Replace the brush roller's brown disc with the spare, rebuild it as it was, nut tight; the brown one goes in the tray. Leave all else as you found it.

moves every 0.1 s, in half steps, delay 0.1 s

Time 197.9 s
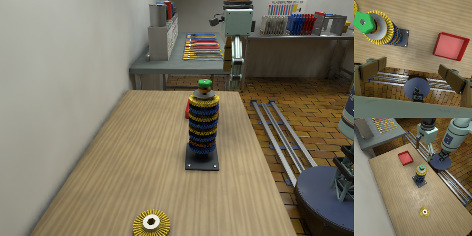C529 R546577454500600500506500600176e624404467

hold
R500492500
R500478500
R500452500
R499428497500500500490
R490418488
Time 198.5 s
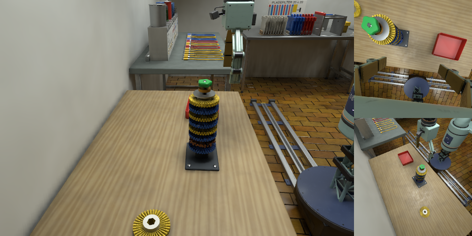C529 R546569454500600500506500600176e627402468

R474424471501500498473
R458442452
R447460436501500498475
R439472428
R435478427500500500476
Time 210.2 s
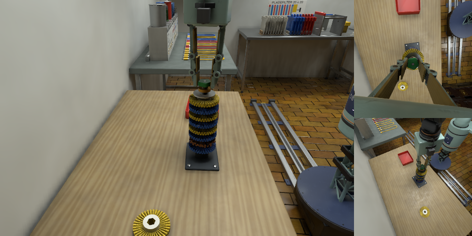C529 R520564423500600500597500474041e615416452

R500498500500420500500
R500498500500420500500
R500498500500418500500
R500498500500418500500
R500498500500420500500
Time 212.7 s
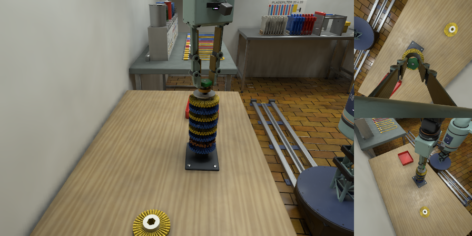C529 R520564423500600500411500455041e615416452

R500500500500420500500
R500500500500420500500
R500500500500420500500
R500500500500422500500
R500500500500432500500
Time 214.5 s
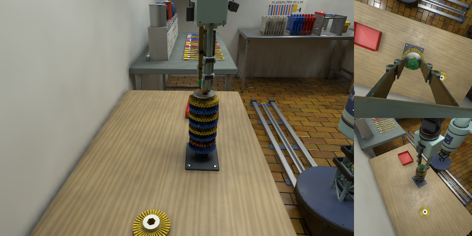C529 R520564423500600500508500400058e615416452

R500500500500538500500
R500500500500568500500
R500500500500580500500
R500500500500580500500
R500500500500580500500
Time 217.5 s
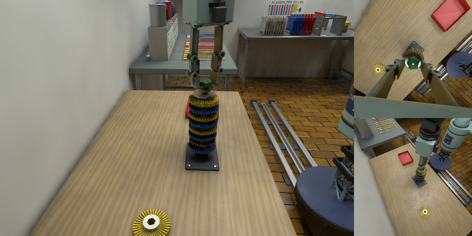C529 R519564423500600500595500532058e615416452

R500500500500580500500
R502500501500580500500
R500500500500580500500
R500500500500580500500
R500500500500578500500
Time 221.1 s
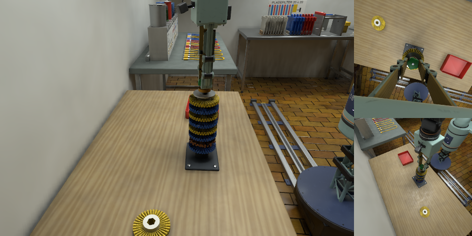C529 R520564423500600500477500597041e615416452

R500500500500420500500
R500500500500418500500
R500500500500418500500
R500500500500420500500
R500500500500420500500
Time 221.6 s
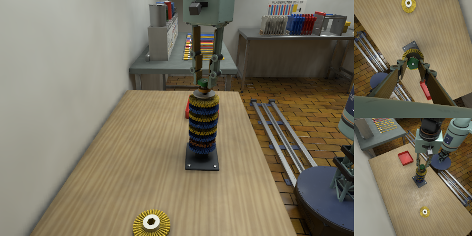C529 R520564423500600500420500560041e615416452

R500500500500418500500
R500500500500418500500
R500500500500420500500
R500500500500420500500
R500500500500420500500
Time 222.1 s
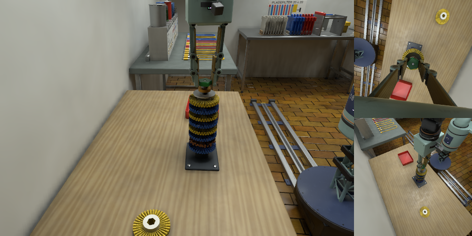C529 R520564423500600500401500487041e615416452

R500500500500420500500
R500500500500418500500
R500500500500418500500
R500500500500420500500
R500500500500420500500
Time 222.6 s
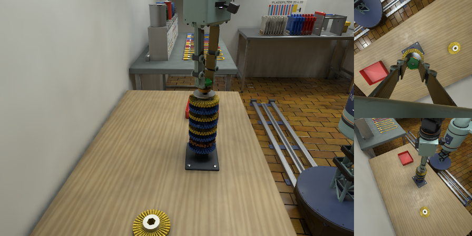C529 R520564423500600500439500421041e615416452

R500500500500420500500
R500500500500428500500
R500500500500442500500
R500500500500466500500
hold
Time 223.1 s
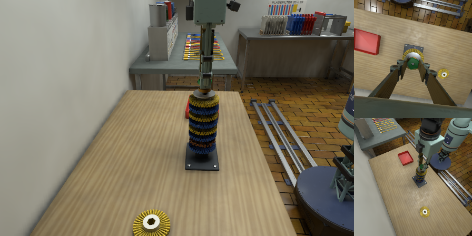C529 R520564423500600500503500400041e615416452

hold
R500500500500500500517
hold
hold
hold
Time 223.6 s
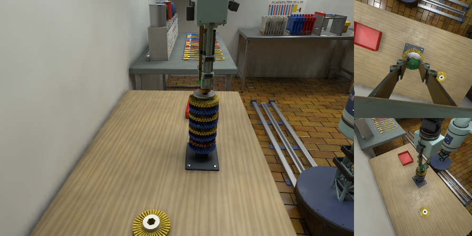C529 R520564423500600500508500400049e615416452

hold
hold
R500500500500504500500
R500500500500532500500
R500500500500562500500
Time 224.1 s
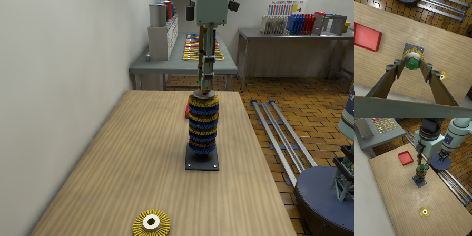C529 R520564423500600500498500400058e615416452

R500500500500578500500
R500500500500582500500
R500500500500582500500
R500500500500580500500
R500500500500580500500
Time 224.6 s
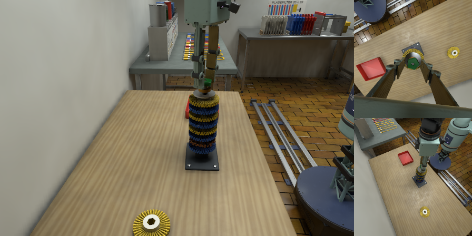C529 R520564423500600500435500424058e615416452

R500500500500580500500
R500500500500580500500
R500500500500582500500
R500500500500582500500
R500500500500580500500
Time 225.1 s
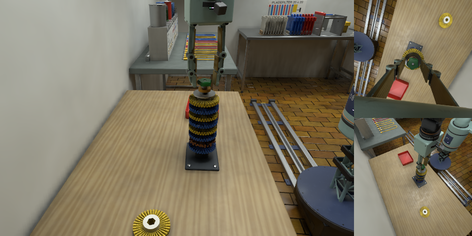C529 R520564423500600500400500492058e615416452

R500500500500580500500
R500500500500580500500
R500500500500580500500
R500500500500580500500
R500500500500580500500
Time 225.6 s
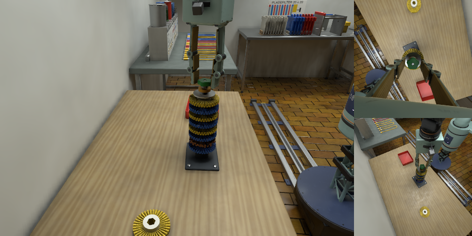C529 R520564423500600500423500563058e615415452

R500500500500580500500
R500500500500582500500
R500500500500582500500
R500500500500580500500
R500500500500580500500
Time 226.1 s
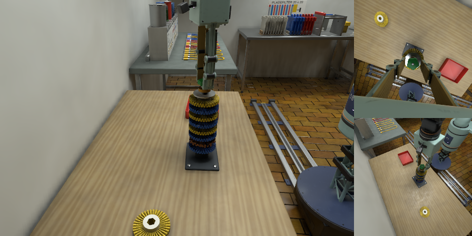C529 R520564423500600500497500600058e615416452

R500500500500580500500
R500500500500580500500
R500500500500580500500
R500500500500582500500
R500500500500582500500
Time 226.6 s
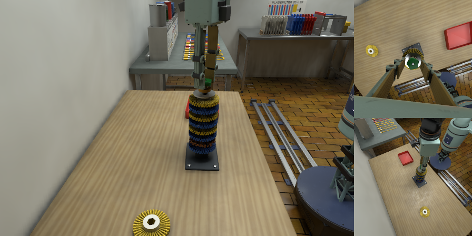C529 R520564423500600500562500579058e615416452

R500500500500580500500
R500500500500580500500
R500500500500580500500
R500500500499580502500
R500500500499582502500
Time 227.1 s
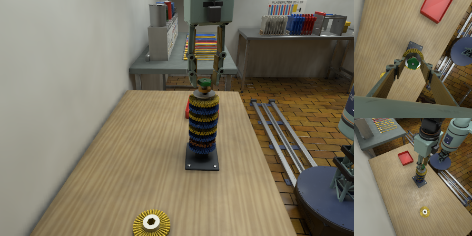C529 R519564423500600500600500505058e615416452

R500500500500582500500
R500500500500580500500
R500500500500580500500
R502500501500572500500
R500502500500558500500
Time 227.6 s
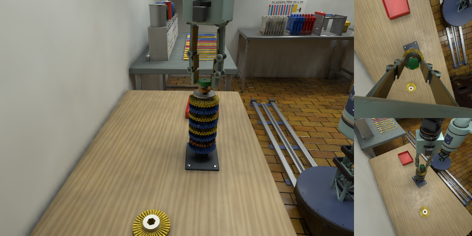C529 R520563423500600500580500440058e615415452

R500500500500536500500
hold
hold
R500500500500498500470
hold
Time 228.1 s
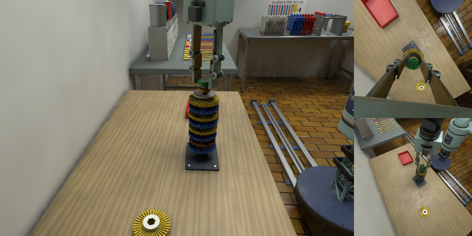C529 R520564423500600500565500424058e615416452

hold
hold
hold
hold
R500500500500498500500
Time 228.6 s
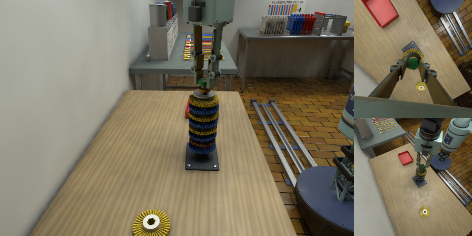C529 R520564423500600500565500424041e615415452

R500500500500472500500
R500500500500440500500
R500500500500424500500
R500500500500420500500
R500500500500420500500
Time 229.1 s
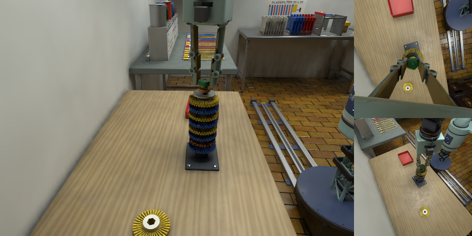C529 R520564423500600500592500460041e615415452

R500500500500418500500
R500500500500418500500
R500500500500420500500
R500500500500420500500
R500500500500418500500
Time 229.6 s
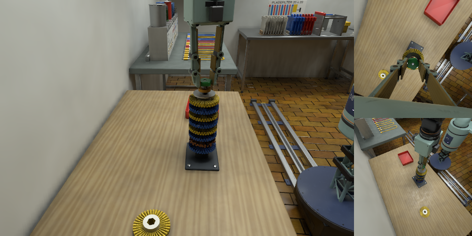C529 R520563423500600500593500536041e615415452

R500500500500420500500
R500500500500420500500
R500500500500420500500
R500500500500418500500
R500500500500418500500
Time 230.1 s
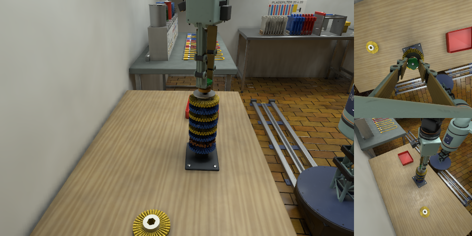C529 R520563423500600500541500591041e615415452

R500500500500420500500
R500500500500420500500
R500500500500418500500
R500500500500418500500
R500500500500420500500
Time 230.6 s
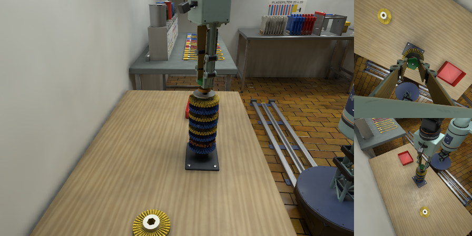C529 R520563423500600500465500594041e615415452

R500500500500420500500
R500500500500420500500
R500500500500418500500
R500500500500418500500
R500500500500420500500
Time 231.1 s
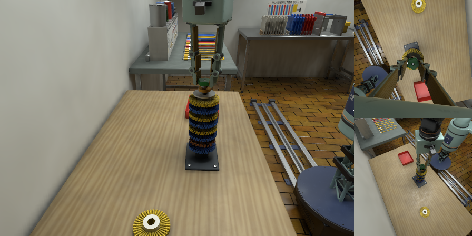C529 R520563423500600500410500543041e615416452

R500500500500420500500
R500500500500418500500
R500500500500418500500
R500500500499420502500
R500500500500420500500
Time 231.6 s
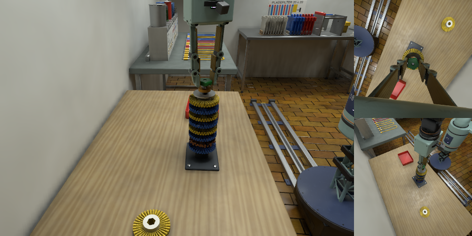C529 R520563423500600500406500467041e615416452

R500500500500420500500
R500500500499420502500
R500500500500420500500
R500500500500418500500
R500500500500420500500
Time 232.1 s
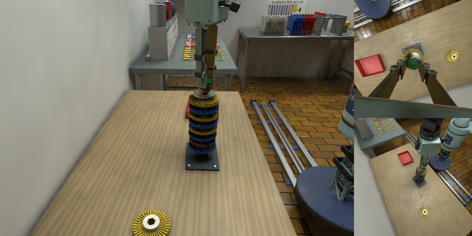C529 R520563423500600500455501411041e615416452

R500500500500428500500
R500500500500438500500
R500500500500460500500
R500500500500484500500
hold
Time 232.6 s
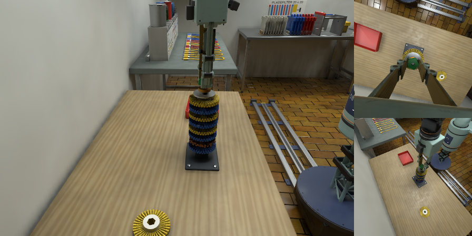C529 R520563423500600500508500400041e615415452

hold
R500500500500500500517
hold
hold
hold
hold
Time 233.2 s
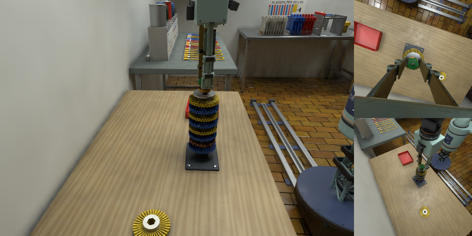C529 R520563423500600501508501400058e615415452

hold
R500500500500512500500
R500500500500542500500
R500500500500568500500
R500500500500580500500
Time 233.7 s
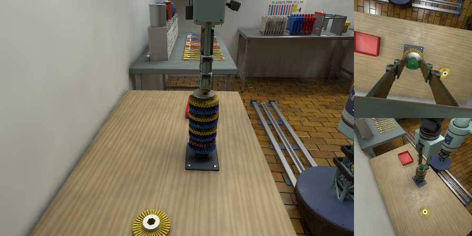C529 R520563423500600500487501401058e615415452

R500500500500582500500
R500500500500580500500
R500500500500580500500
R500500500500582500500
R500500500500582500500
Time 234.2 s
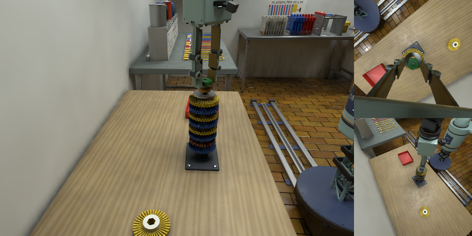C529 R520563423500600500421500438058e615416452

R500500500500580500500
R500500500500580500500
R500500500500580500500
R500500500500580500500
R500500500500580500500
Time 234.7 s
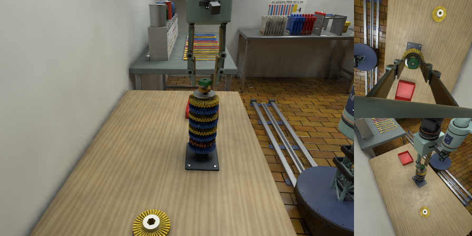C529 R520563423500600500401500511058e615415452

R500500500500582500500
R500500500500582500500
R500500500500580500500
R500500500500580500500
R500500500500580500500
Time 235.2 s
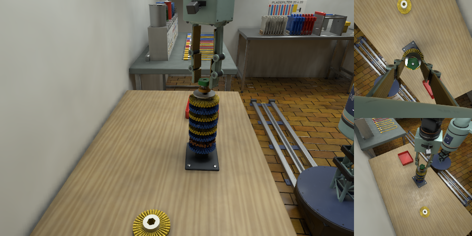C529 R520563423500600500443500582058e615415452

R500500500500580500500
R500500500500580500500
R500500500500580500500
R500500500500582500500
R500500500500580500500
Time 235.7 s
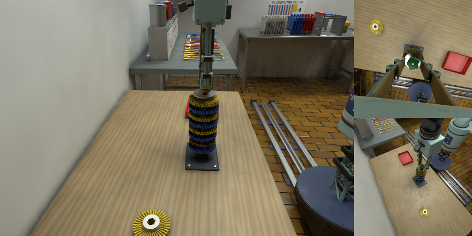C529 R520563423500600500509500600058e615415452

R500500500500580500500
R500500500500580500500
R500500500500580500500
R500500500500580500500
R500500500500582500500
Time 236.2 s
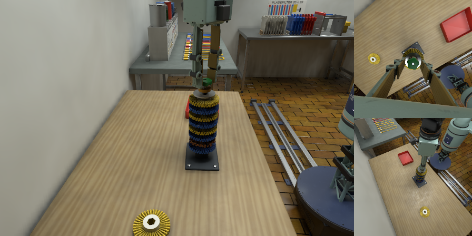C529 R520563423500600500581500559058e615415452

R500500500498582499500
R500500500498580499500
R500500500500580500500
R500500500500580500500
R500500500500580500500
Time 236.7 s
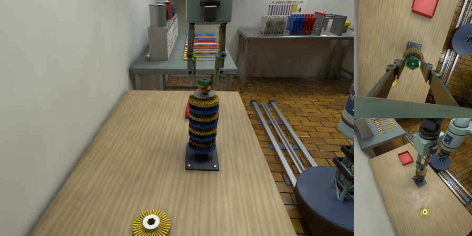C529 R520563423500600500600500493058e615415452

R500500500500580500500
R500500500500578500500
R500500500500568500500
R500500500500554500500
R500500500500530500500
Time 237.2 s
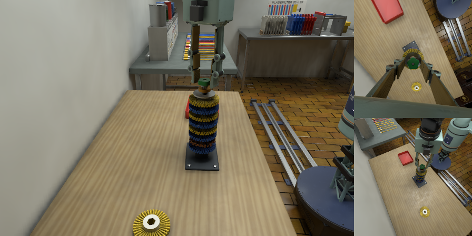C529 R519563423500600500571500430058e615415452

hold
hold
R500500500500498500470
hold
hold
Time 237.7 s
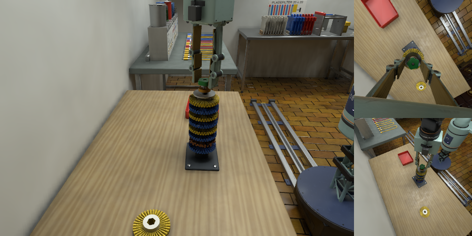C529 R519563423500600500565500424053e615415452

hold
hold
hold
R500500500500492500500
R500500500500462500500
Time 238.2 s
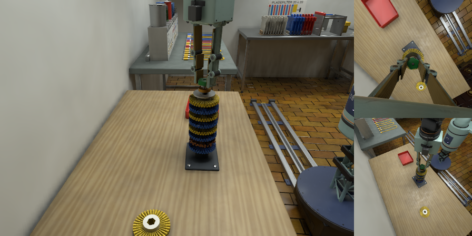C529 R520563423500600500566500425041e615415452

R500500500500432500500
R500500500500420500500
R500500500500420500500
R500500500500420500500
R500500500500420500500
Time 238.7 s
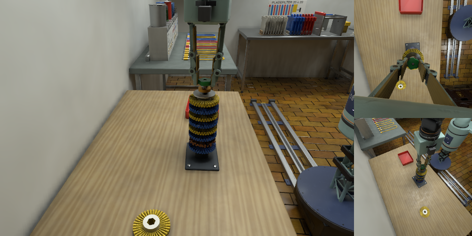C529 R520563423500600500598500480041e615415452

R500500500500420500500
R500500500500418500500
R500500500500418500500
R500498500500420500500
R500498500500420500500
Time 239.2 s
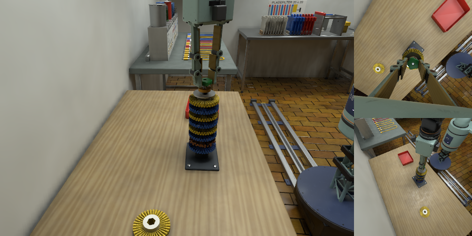C529 R520563423500600500584500555041e615415452

R500498500500420500500
R500498500500420500500
R500498500500418500500
R500498500500418500500
R500498500500420500500
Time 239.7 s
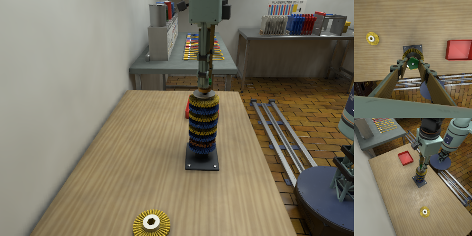C529 R520563423500600500522500598041e615415452

R500498500500420500500
R500498500500418500500
R500498500500418500500
R500498500500420500500
R500498500500420500500
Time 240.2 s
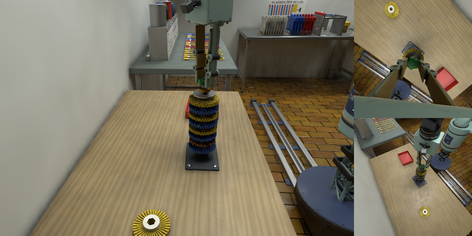C529 R520563423500600500447500585041e615415452

R500498500500418500500
R500496500500418500500
R500496500500420500500
R500496500500420500500
R500496500500420500500
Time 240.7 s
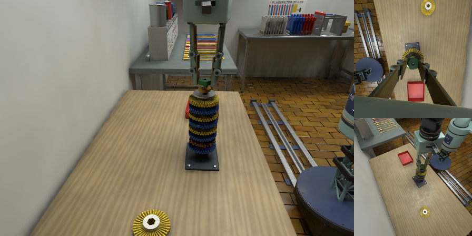C529 R520563423500600500403500524041e615415452

R500496500500420500500
R500496500500418500500
R500496500500418500500
R500496500500420500500
R500496500500420500500
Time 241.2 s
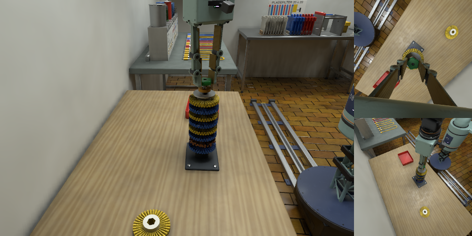C529 R520563423500600500418500443041e615415452

R500496500500418500500
R500496500500418500500
R500496500500420500500
R500494500500422500500
R500496500500432500500
